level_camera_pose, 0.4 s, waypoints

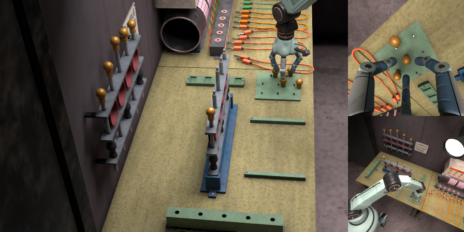R 305 1242 1769, 1 100 0, -97 1 -25, 46, tips 0 -31 146, 27 15 146, -27 16 146. Base. Camera 1319, -5 63 78, 100 8 0
R576811692501600500403501475046t500500500i500500500m500500500 B500500500

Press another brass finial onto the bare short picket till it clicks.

R576812692501600500403501475044t500502500i498499500m501499500
